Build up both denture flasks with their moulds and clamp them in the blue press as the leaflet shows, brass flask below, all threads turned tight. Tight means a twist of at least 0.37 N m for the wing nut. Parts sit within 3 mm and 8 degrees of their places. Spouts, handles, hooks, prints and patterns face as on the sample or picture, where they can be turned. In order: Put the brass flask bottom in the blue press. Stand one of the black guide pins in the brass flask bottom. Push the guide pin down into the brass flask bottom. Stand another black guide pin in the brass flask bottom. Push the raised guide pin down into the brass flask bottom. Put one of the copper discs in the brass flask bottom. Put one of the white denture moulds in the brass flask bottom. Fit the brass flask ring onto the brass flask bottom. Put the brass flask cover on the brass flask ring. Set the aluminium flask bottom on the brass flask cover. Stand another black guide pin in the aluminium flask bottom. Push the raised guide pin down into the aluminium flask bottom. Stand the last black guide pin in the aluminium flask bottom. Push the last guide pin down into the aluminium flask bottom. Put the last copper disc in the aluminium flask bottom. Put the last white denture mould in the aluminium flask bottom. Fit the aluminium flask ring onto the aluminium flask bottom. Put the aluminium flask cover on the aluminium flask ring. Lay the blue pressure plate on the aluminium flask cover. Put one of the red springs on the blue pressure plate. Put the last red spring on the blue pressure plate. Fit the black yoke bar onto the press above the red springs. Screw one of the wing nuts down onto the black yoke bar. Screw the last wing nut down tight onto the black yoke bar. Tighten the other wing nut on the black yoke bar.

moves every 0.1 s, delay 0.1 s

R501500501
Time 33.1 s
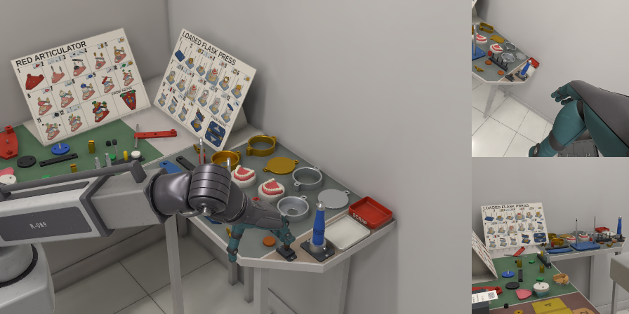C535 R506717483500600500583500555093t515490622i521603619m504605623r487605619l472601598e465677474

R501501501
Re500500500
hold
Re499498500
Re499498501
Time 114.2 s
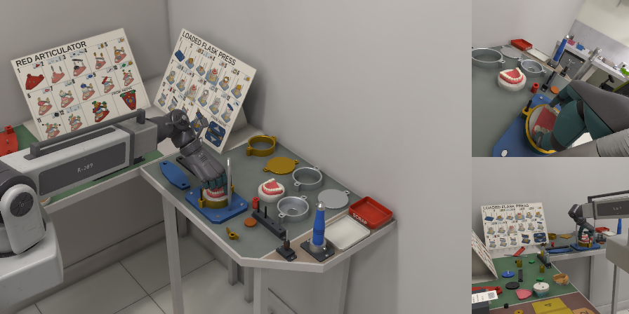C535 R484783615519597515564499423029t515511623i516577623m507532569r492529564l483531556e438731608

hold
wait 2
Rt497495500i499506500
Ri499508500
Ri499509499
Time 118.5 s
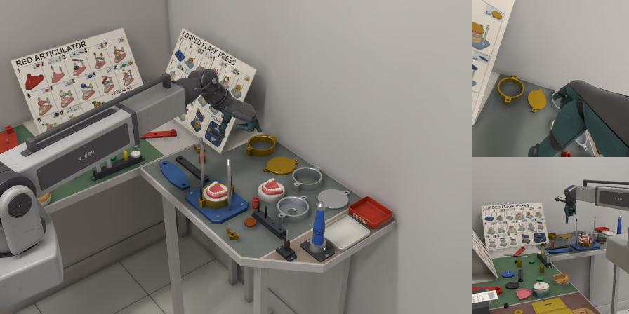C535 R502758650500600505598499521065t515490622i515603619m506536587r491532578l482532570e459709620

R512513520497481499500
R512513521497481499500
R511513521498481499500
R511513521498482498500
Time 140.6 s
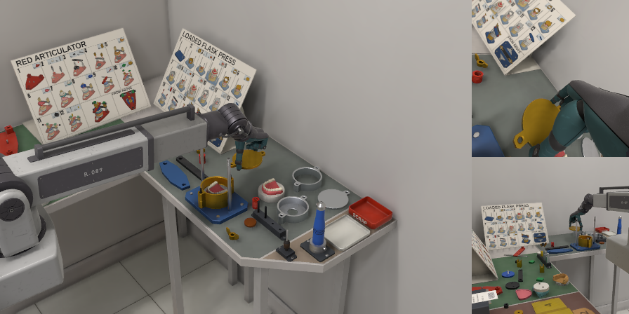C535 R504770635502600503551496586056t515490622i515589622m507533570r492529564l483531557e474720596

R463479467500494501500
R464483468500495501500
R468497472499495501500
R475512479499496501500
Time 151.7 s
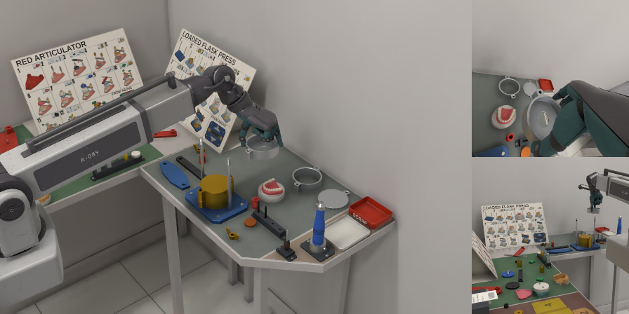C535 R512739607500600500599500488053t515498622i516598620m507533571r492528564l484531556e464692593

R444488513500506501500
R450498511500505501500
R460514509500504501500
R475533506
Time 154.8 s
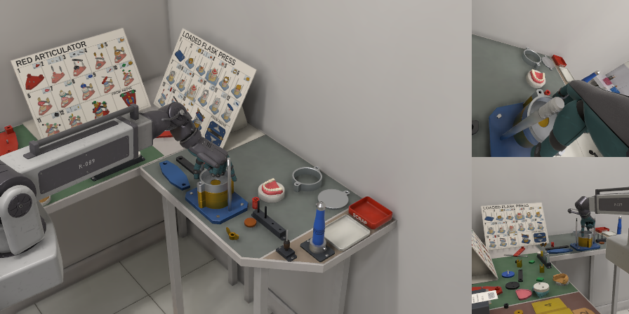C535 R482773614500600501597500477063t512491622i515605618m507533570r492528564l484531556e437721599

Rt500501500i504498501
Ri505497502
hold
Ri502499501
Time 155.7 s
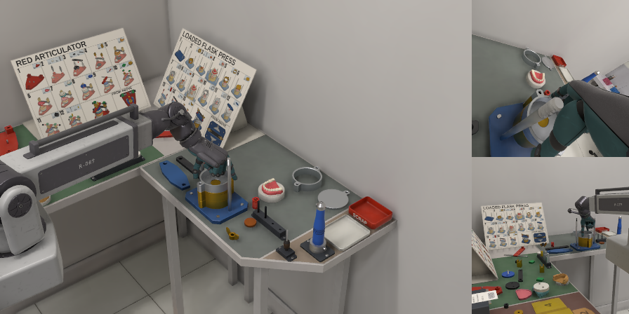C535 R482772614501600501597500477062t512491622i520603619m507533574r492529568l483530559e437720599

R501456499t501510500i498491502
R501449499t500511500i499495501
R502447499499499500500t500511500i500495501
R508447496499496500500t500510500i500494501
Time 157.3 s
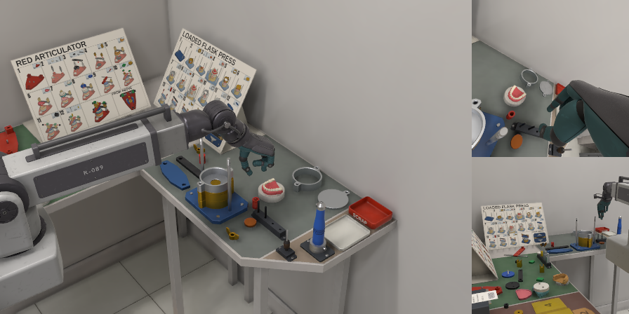C535 R513754593500600501592500539011t515526622i516567623m506537587r491532579l482532570e466706569

R511545492500494499500t501512496i502486497m501498497r500499496l501500498
R505536497500497500500t500501500i500499500m501500500r500500499l500500501
R502525499i499505501m500500501l500500501
R501512499
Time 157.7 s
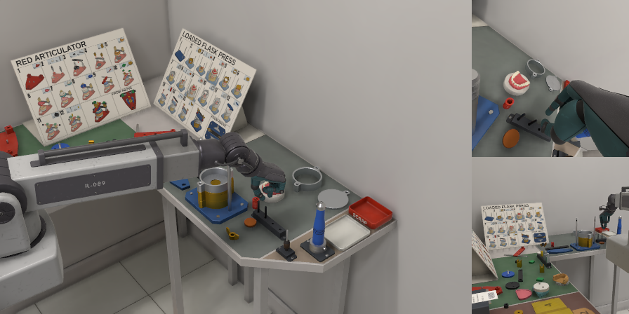C535 R518772590500600501587500549000t516534620i517557621m507536585r491531577l482532569e473720564

R501504500
hold
R500500500i500501500
hold
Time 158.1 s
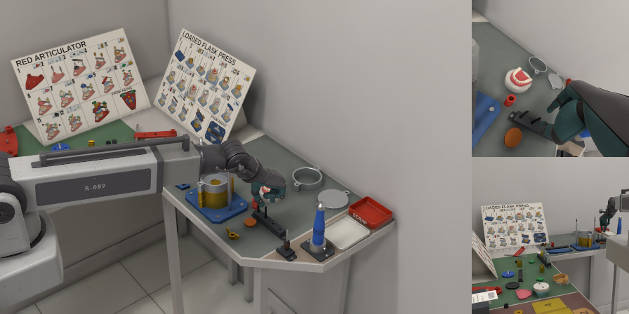C535 R518776589500600501587500549006t515530622i515565623m506536587r491532578l482532570e473723564

hold
R500507500
R500514501
R500518501
R501515501
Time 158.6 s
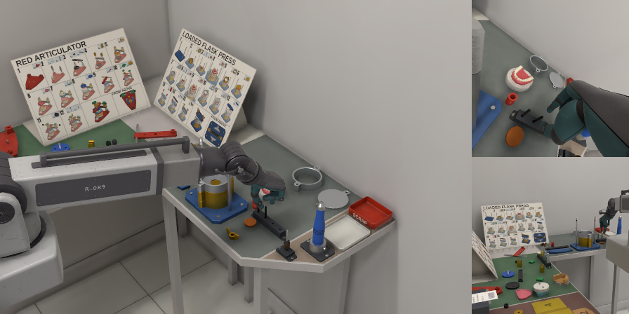C535 R518778589500600501587500549006t515529622i515565623m506536587r491532578l482532570e473725564

R501509500
hold
hold
R500500500
hold
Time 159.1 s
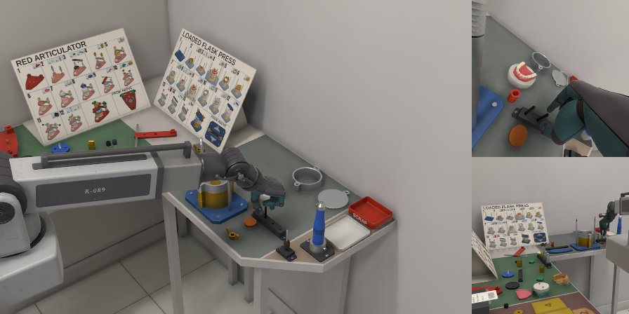C535 R518782590500600501587500549006t515529622i515565623m506536587r491532578l482532570e473729564

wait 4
Rt506510500i505490498
hold
Rt504508500i504492499
Ri501497500
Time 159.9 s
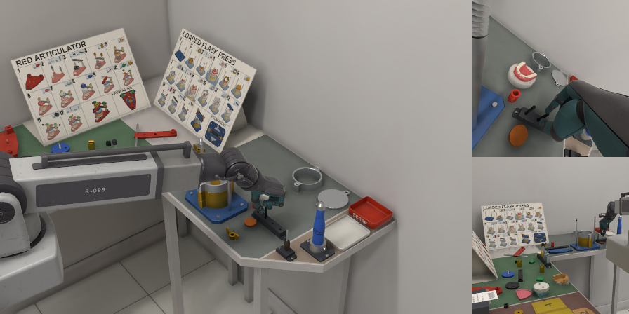C535 R518782590500600501587500549000t519536622i520558621m506536587r491532578l482532570e473729564

Rt501503500i501493499
R500501500i500490497
Rt501505499i500490497
Rt500507497
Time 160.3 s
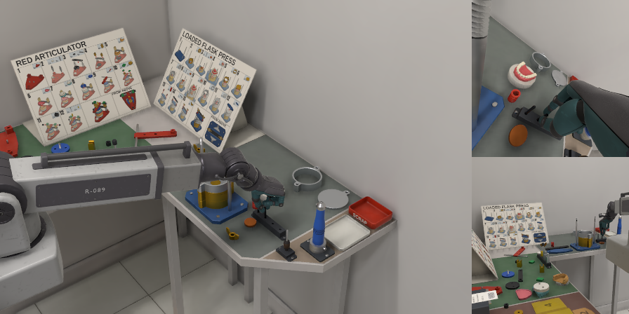C535 R518782590500600501587500549000t520537623i521554621m506536587r491532578l482532570e472729564

Rt500509496i499494498
Rt500511495i498497499
hold
R501500500
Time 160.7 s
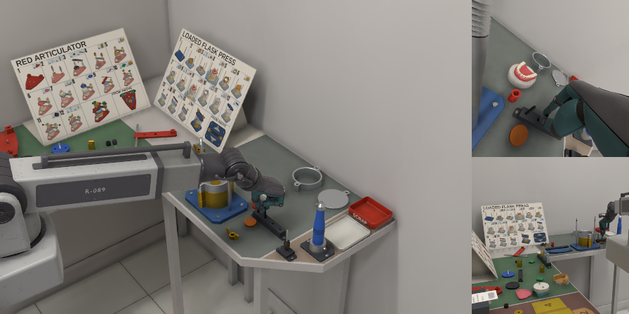C535 R517782590500600501587500549000t520538622i521554621m506536587r491532578l482532570e472729564

hold
hold
hold
hold
R501497500
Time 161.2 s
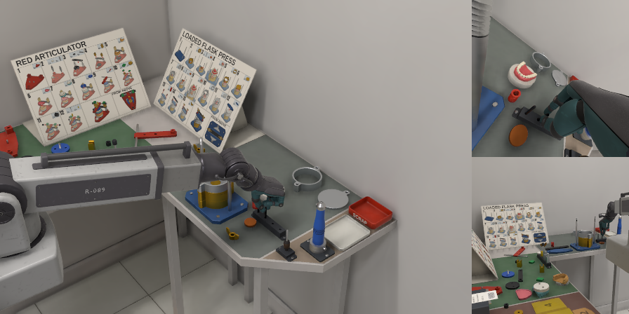C535 R518782590500600501587500549000t520539622i520555621m506536587r491532578l482532570e472729564

R501493500
R501490500
R500488500
R500483500
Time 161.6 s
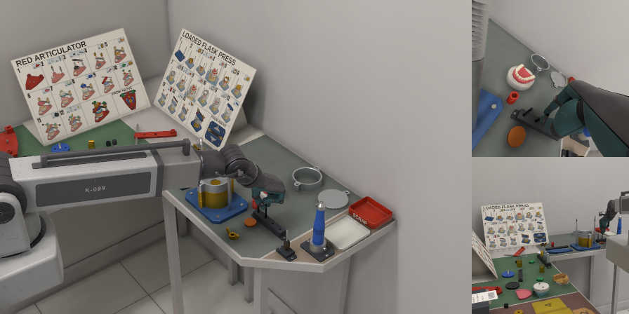C535 R518779590500600501587500549000t520539622i520555621m506536587r491532578l482532570e472727564

R500476501500501500500
R495467507500505500500
R490462514500511500500
R485467519500515500500
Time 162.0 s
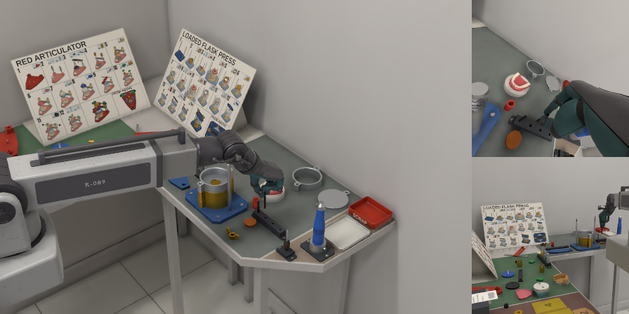C535 R516768591500600501590500545000t520539622i520555621m506536587r491532578l482532570e471718565

R483477522500518500500
R483484523500519500500
R483485524500519501500
R482486524500519501500
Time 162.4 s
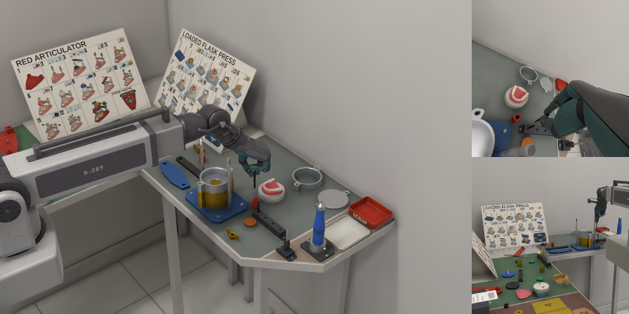C535 R509758601501600501598499520000t520539622i520555621m506536587r491532578l482532570e462709577

R483486523500519500500
R483486523500519500500
R483486523500519500500
R482487524500519501500
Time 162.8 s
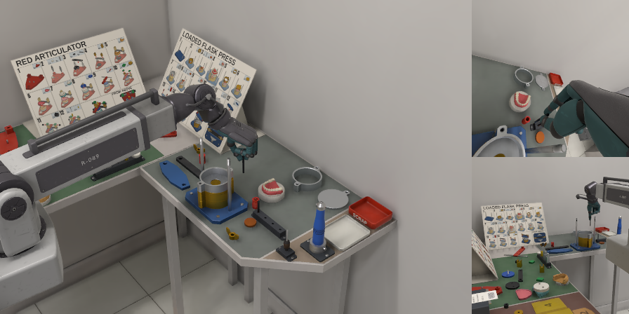C535 R501752610500600501600500492000t520539622i520555621m506536587r491532578l482532570e455704591

R483490523500518501500
R485501521500517501500
R487512518500515500500
R492519511500509500500
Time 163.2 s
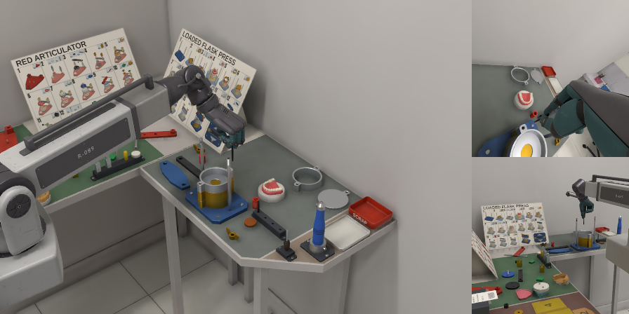C535 R494750620500600501594500466000t520539622i520555621m506536587r491532578l482532570e449701606

R497520504500504501500
R501512500
hold
hold
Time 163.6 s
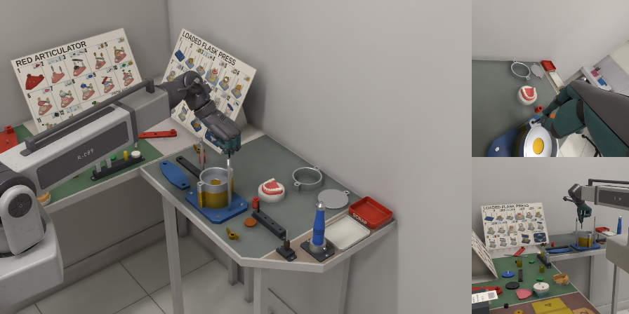C535 R492756622500600500592500461000t520539622i520555621m506536587r491532578l482532570e448707611

R501500500
hold
R501502499502500499500
R502503498503500499500
R502505498
R501505499501500500500
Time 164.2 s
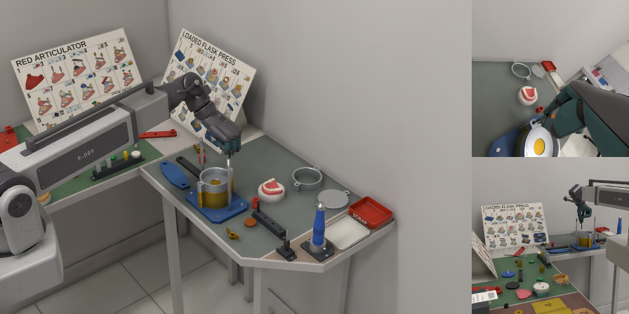C535 R492757621501600503592500461000t520539622i520555621m506536587r491532578l482532570e448708610

R501506500
R501506500
R501505499
R501503499
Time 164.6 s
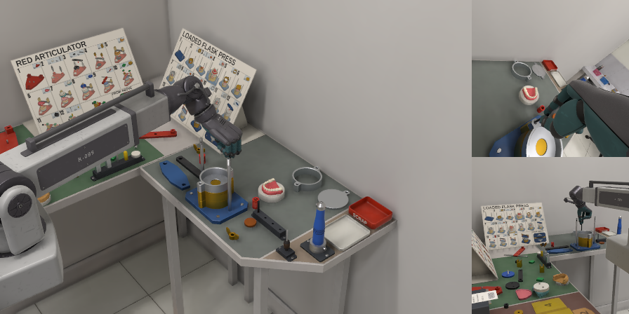C535 R492759622501600503592501461000t520539622i520555621m506536587r491532578l482532570e448710610

hold
hold
Rt501500500i501500500
Rt501500500
Rt499500500i499500500
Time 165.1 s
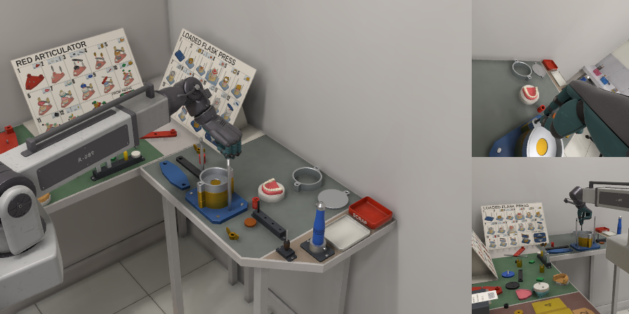C535 R492760621501600503592501461000t520539622i520556621m506536587r491532578l482532570e448710609

Rt499500500i499500500
Ri500501500
Rt500499499i500501500
Rt500497500i500503501
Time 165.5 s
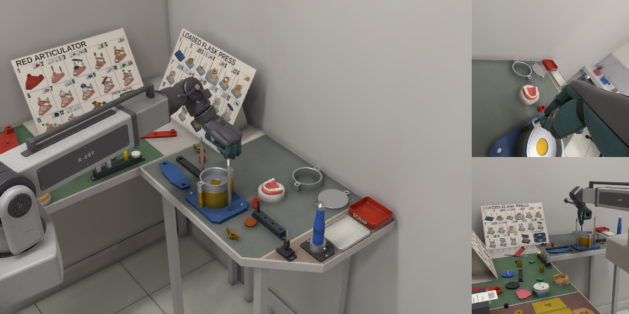C535 R492760621501600503592501461000t519538622i520557621m506536587r491532578l482532570e448710609

Rt499493500i498507501
Rt497490500i497509501
Rt497490500i497510501
Rt497494500i497506500
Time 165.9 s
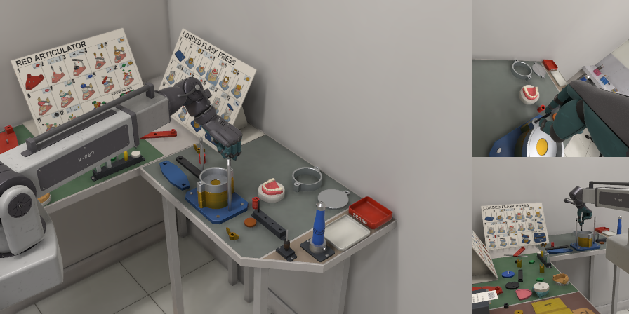C535 R492760621501600503592501461004t518531622i519563623m506536587r491532578l482532570e448710609

hold
hold
hold
hold
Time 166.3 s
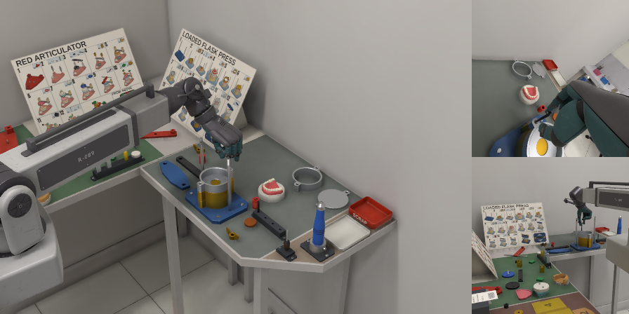C535 R492760621501600503592501461012t515525622i516569623m506536587r491532578l482532570e448710609

hold
R499502506499500500500
R497505512
R497508512498500501500
R498509508
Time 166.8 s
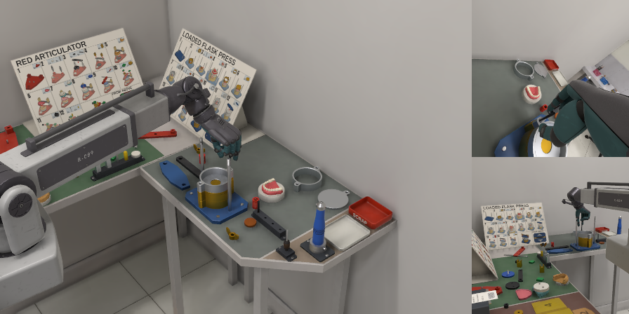C535 R491761625501600502592500461012t515525622i516569623m506536587r491532578l482532570e447711612

hold
R500502501
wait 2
R501501499
R501502499
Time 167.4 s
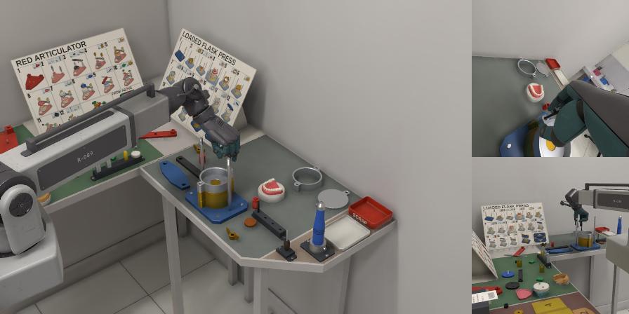C535 R491763626500600501592500461012t515525622i516569623m506536587r491532578l482532570e447713615

R501504500
R501504500
R501504500
R501504500
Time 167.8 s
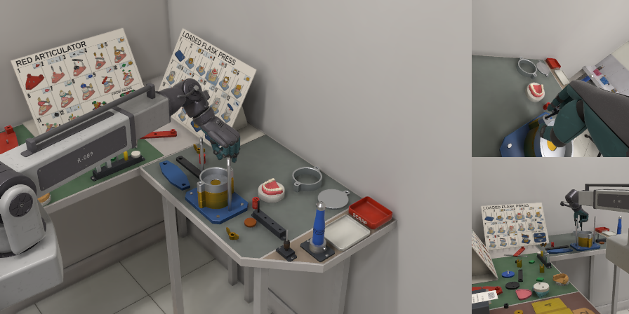C535 R491764626500600501592500461012t515525622i516569623m506536587r491532578l482532570e447714615

R501504500
R501505500
R501507500
R501507500m500501501
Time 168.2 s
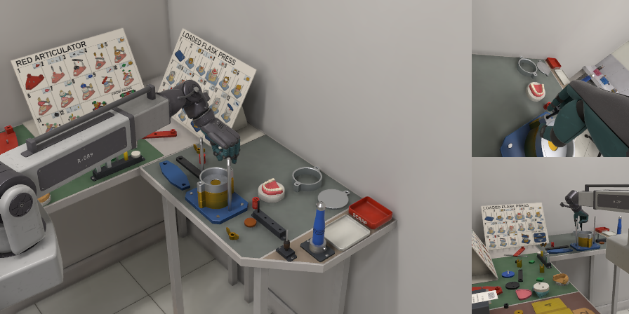C535 R491766626500600501592500461012t515525622i516569623m506536586r491532578l482532570e447715615

R501507500
R501507500
R501508499
R501509499
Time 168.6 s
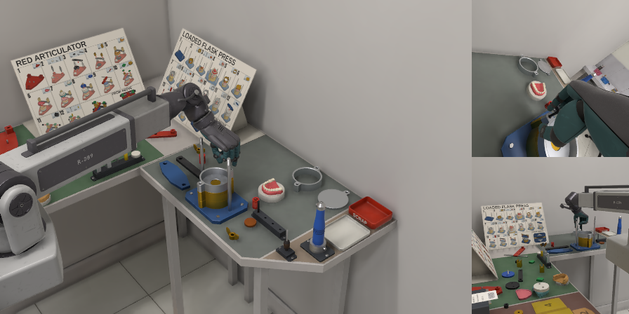C535 R491768626500600501592500461013t515525622i516569623m506536585r491532578l482532570e447717615

R501510500
R501512501m500502506
R501514501m500502508
R501515500m500502510
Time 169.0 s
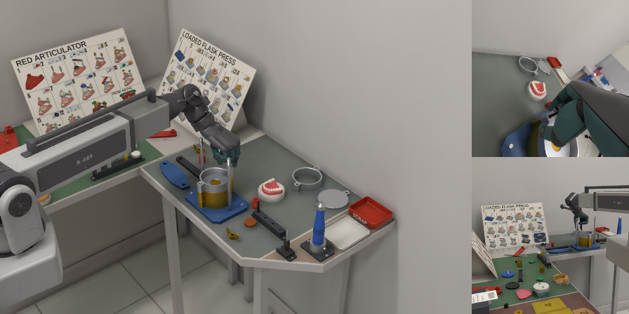C535 R491769626501600501592499461012t515525622i516569623m507535580r491532578l482532570e447718615

R500515500m499502512
R500515501
Rm499503514
R500515501501500501500m499504515
